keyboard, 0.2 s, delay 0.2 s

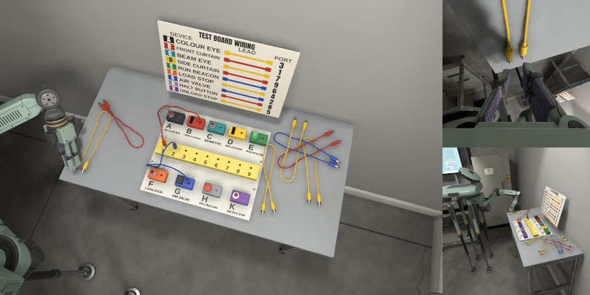R -534 1103 347, 4 78 -63, 90 -30 -31, 24. Base. Camera 2020, -1 94 34, 100 1 0

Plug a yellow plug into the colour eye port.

> d2 w2
